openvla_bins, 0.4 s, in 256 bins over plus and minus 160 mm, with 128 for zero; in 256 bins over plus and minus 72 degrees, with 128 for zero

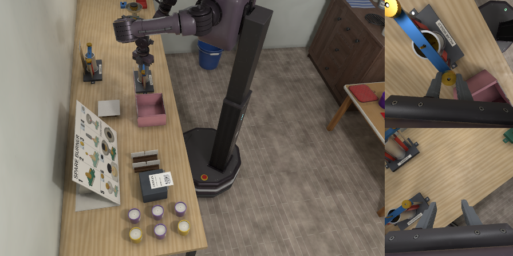R -225 -613 1841, -48 47 74, 35 -67 65, 50. L -274 -321 1734, -9 63 77, 86 44 -26, 27. Base. Camera 2105, 9 -63 -77

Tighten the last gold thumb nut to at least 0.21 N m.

128 128 128 128 128 128 115 128 128 128 124 156 162 98 128 128 128
